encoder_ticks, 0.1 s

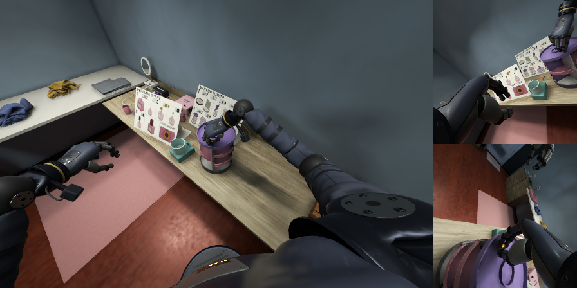R joints 37 38 -31 100 71 -75 -56, 556 -176 261, 31 -2 -95, 11 99 1, 8, tips 16 35 124, 23 58 125, 7 57 125, -10 43 56, -22 42 51. L joints 14 39 -5 130 49 -66 4, 510 200 361, 37 -21 -90, -78 46 -43, 22, tips 15 -29 124, 24 -65 125, 6 -65 125, -10 -41 66, -21 -39 60. Torso joints 832. Base. Head -21 49. Camera 123 -28 761, 62 -24 -75, -36 -93 0
2468,2485,1693,3181,2860,1199,1408,8,16,35,124,23,58,125,7,57,125,-10,43,56,-22,42,51,2205,2497,1995,3522,2606,1292,2097,22,15,-29,124,24,-65,125,6,-65,125,-10,-41,66,-21,-39,60,832,0,0,2048,1809,2602

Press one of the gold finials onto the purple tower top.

2466,2485,1693,3179,2859,1202,1405,0,19,56,116,21,46,120,6,50,122,-10,43,56,-21,41,52,2205,2497,1995,3522,2606,1292,2097,22,15,-28,124,24,-65,125,6,-65,125,-10,-41,66,-21,-39,59,832,0,0,2048,1809,2602
